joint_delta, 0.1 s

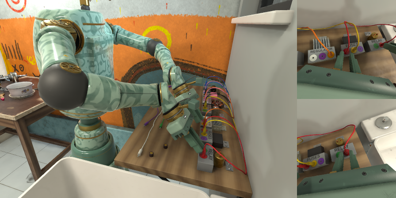R joints 74 62 -94 113 49 -78 111, 533 -345 68, 63 -22 -74, -32 -95 1, 19. L joints 84 -9 -104 66 60 -55 76, 561 -175 74, 55 -38 -74, -57 -82 0, 18. Torso joints 353. Base. Camera 415 -810 433, -9 91 -40, 100 10 0

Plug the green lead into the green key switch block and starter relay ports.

R522521507561557443490500 L554585508661561418525500 B500500500
